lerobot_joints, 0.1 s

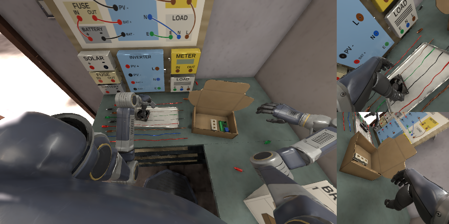R joints 24 49 27 54 43 -105 -108, 586 -346 150, 42 24 -87, 25 90 37, 56, tips 15 12 124, 21 82 125, 4 82 126, -12 83 121, -27 85 109. L joints 16 6 3 116 7 -86 -9, 437 291 104, 0 -1 -100, -99 -14 0, 91, tips 15 6 124, 21 -99 125, 4 -100 125, -13 -100 122, -28 -97 106. Torso joints 615. Base. Head 20 55. Camera 100 24 664, 53 20 -82, 35 -94 0
{"right_j1.pos": 23.8, "right_j2.pos": 49.3, "right_j3.pos": 26.8, "right_j4.pos": 54.3, "right_j5.pos": 42.7, "right_j6.pos": -104.9, "right_j7.pos": -108.4, "right_grip.pos": 58, "right_thumb_x.pos": 14.6, "right_thumb_y.pos": 11.6, "right_thumb_z.pos": 124.2, "right_index_x.pos": 21.2, "right_index_y.pos": 81.8, "right_index_z.pos": 125.2, "right_middle_x.pos": 4.3, "right_middle_y.pos": 82.3, "right_middle_z.pos": 125.5, "right_ring_x.pos": -12.3, "right_ring_y.pos": 82.7, "right_ring_z.pos": 121.4, "right_little_x.pos": -27.2, "right_little_y.pos": 84.7, "right_little_z.pos": 109.0, "left_j1.pos": 16.2, "left_j2.pos": 5.8, "left_j3.pos": 2.9, "left_j4.pos": 116.5, "left_j5.pos": 6.9, "left_j6.pos": -85.7, "left_j7.pos": -9.4, "left_grip.pos": 95, "left_thumb_x.pos": 15.1, "left_thumb_y.pos": 6.2, "left_thumb_z.pos": 124.3, "left_index_x.pos": 21.4, "left_index_y.pos": -99.4, "left_index_z.pos": 125.3, "left_middle_x.pos": 4.2, "left_middle_y.pos": -99.7, "left_middle_z.pos": 125.4, "left_ring_x.pos": -12.8, "left_ring_y.pos": -100.3, "left_ring_z.pos": 121.6, "left_little_x.pos": -27.6, "left_little_y.pos": -97.0, "left_little_z.pos": 106.1, "t1.pos": 614.6, "forward.pos": 0.0, "left.pos": 0.0, "turn_left.pos": 0.0, "pan.pos": 20.4, "tilt.pos": 55.5}

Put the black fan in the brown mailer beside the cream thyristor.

{"right_j1.pos": 23.8, "right_j2.pos": 49.3, "right_j3.pos": 26.8, "right_j4.pos": 54.3, "right_j5.pos": 42.7, "right_j6.pos": -104.9, "right_j7.pos": -108.4, "right_grip.pos": 58, "right_thumb_x.pos": 14.6, "right_thumb_y.pos": 11.5, "right_thumb_z.pos": 124.2, "right_index_x.pos": 21.2, "right_index_y.pos": 82.0, "right_index_z.pos": 125.2, "right_middle_x.pos": 4.4, "right_middle_y.pos": 82.4, "right_middle_z.pos": 125.5, "right_ring_x.pos": -12.2, "right_ring_y.pos": 82.9, "right_ring_z.pos": 121.4, "right_little_x.pos": -28.0, "right_little_y.pos": 85.2, "right_little_z.pos": 108.8, "left_j1.pos": 20.5, "left_j2.pos": 7.4, "left_j3.pos": 6.5, "left_j4.pos": 114.2, "left_j5.pos": 11.0, "left_j6.pos": -86.1, "left_j7.pos": -16.7, "left_grip.pos": 94, "left_thumb_x.pos": 15.2, "left_thumb_y.pos": 5.9, "left_thumb_z.pos": 124.4, "left_index_x.pos": 21.4, "left_index_y.pos": -99.3, "left_index_z.pos": 125.3, "left_middle_x.pos": 4.2, "left_middle_y.pos": -99.4, "left_middle_z.pos": 125.4, "left_ring_x.pos": -12.7, "left_ring_y.pos": -100.5, "left_ring_z.pos": 121.6, "left_little_x.pos": -28.3, "left_little_y.pos": -99.6, "left_little_z.pos": 104.7, "t1.pos": 614.7, "forward.pos": 0.0, "left.pos": 0.0, "turn_left.pos": 0.0, "pan.pos": 20.4, "tilt.pos": 55.5}
